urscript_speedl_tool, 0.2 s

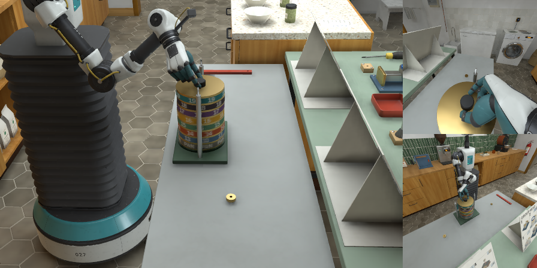R -24 640 1320, 56 83 -4, -7 1 -100, 26, tips 16 18 125, 15 75 126, 6 44 64, -10 42 57, -22 41 52. Base. Camera 878, -1 54 84, 100 2 0

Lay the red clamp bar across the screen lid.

speedl(in_tool([0.000, 0.000, 0.000, 0.00, 0.00, 0.00]), a=5)
rq_move(176)
set_thumb([0.000, 0.000, 0.000])
set_index([0.000, 0.000, 0.000])
set_middle([0.000, 0.002, 0.017])
set_ring([0.000, -0.002, 0.018])
set_little([0.000, -0.001, 0.005])
set_base([0.000, 0.000, 0.00])
